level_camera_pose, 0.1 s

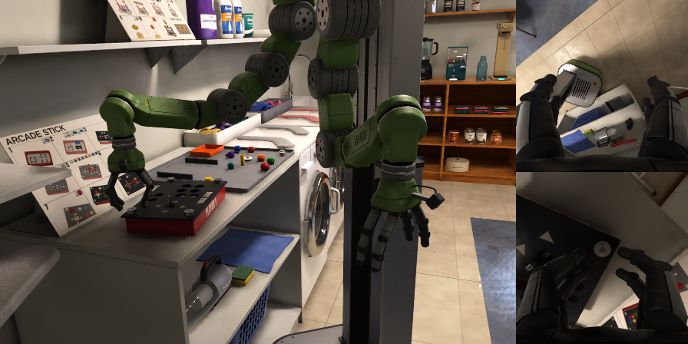R -357 398 1077, 0 100 0, -97 0 -22, 45, tips 19 -30 146, 18 31 147, -18 30 146, -18 -30 146. L 247 402 758, 0 100 0, -81 0 -58, 126, tips 18 74 147, 18 -74 147, -18 -74 147, -18 74 147. Base. Camera 477, -1 29 96, 100 5 0
R411599519500600500403500478045t500500500i500500500m500500500r500500500 L562600440500600500419500442126t500500500i500500500m500500500r500500500 B500500500

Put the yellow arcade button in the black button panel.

R414596527500600500404500473045
